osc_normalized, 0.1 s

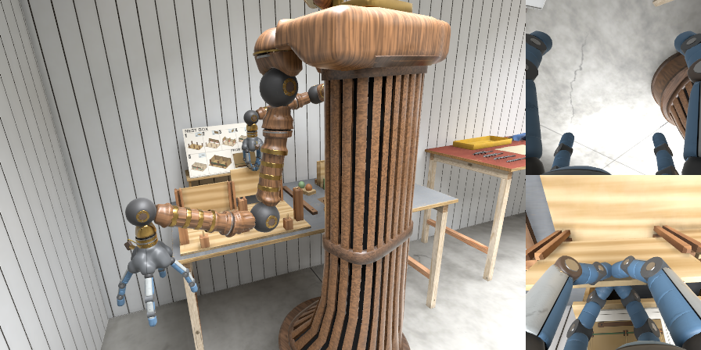R 628 -20 237, 2 1 -100, 93 37 2, 8, tips 0 -14 176, 12 -3 175, -2 14 177, -13 3 176. L 160 721 78, 0 0 -100, 89 -45 0, 195, tips 0 110 179, 110 0 179, 0 -110 179, -110 0 179. Base. Camera -666 903 683, 76 -58 -30, -62 -78 -7

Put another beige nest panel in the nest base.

[0.000, -0.002, -0.013, 0.000, 0.000, 0.000, 1.00, 0.000, 0.000, 0.000, 0.000, 0.000, 0.000, 0.000, 0.000, 0.000, 0.000, 0.000, 0.000, 0.000, 0.000, 0.000, 0.000, 0.000, 0.000, -1.00, 0.000, 0.000, 0.000, 0.000, 0.000, 0.000, 0.000, 0.000, 0.000, 0.000, 0.000, 0.000, 0.000, 0.000, 0.000]
